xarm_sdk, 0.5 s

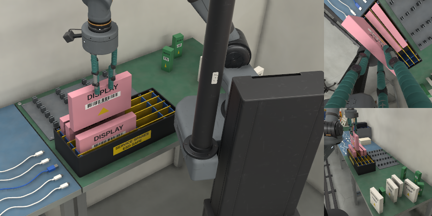R 254 392 275, 0 0 -100, 90 45 -1, 38. Base. Camera -936 491 1187, 75 -18 -64, -19 -98 6
arm.set_servo_cartesian([254.0, 392.0, 275.4, -179.7, 0.1, 116.4])
arm.set_gripper_position(255)
base.move(0.0, 0.0, 0.0)

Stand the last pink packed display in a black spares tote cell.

arm.set_servo_cartesian([254.4, 391.3, 241.0, -179.7, 0.2, 116.0])
arm.set_gripper_position(184)
base.move(0.0, 0.1, 0.0)
